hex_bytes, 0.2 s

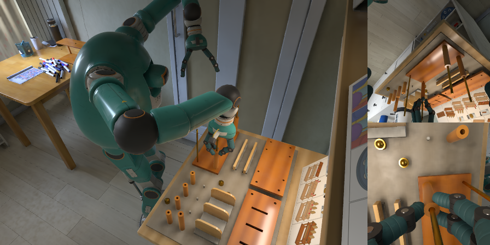R 90 631 562, -7 100 3, -88 -7 48, 6, tips 0 -12 145, 12 12 146, -12 10 146. L 44 503 900, 10 87 -49, 99 -3 16, 126, tips 0 75 145, 12 -74 147, -12 -74 147. Base. Camera 753, -3 66 75, 100 5 0

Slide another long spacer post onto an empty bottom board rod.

8027F9876800800800FFF800800800800800800800800800800800800800800800000800800800800800800800800800800800800
